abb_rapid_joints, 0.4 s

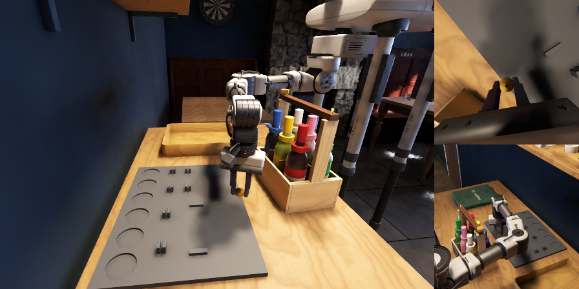R joints -3 88 -91 78 88 -88 17, 687 405 63, 1 0 -100, 90 -44 0, 27. Torso joints 690. Base. Camera 843 896 427, -16 -90 -40, -99 17 2
MoveAbsJ [-3.0,88.3,-91.4,78.4,88.3,-88.1,17.3], vmax, fine, tool0;
g_MoveTo 26.5;
Set_torso [689.9];
Set_base [0.0,0.0,0.0];

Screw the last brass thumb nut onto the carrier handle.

MoveAbsJ [-3.1,93.3,-86.6,82.2,92.5,-94.0,3.9], vmax, fine, tool0;
g_MoveTo 0.0;
Set_base [0.0,0.1,0.0];
